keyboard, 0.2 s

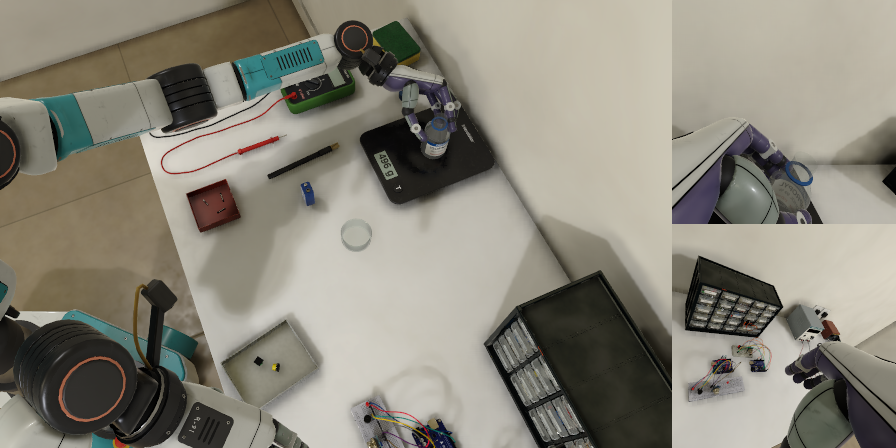R -104 640 55, 0 100 0, 93 0 -38, 93, tips 15 -10 122, 21 103 119, 4 105 123, -13 105 119, -28 101 98. L 165 917 604, 30 47 -83, -94 2 -33, 42, tips 16 -16 123, 21 -72 124, 4 -73 123, -12 -73 119, -28 -68 108. Camera 999, -2 91 41, 100 2 0

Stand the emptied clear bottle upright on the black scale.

L> x15 thumb 0 4 1 index 0 -3 1 middle 0 -2 1
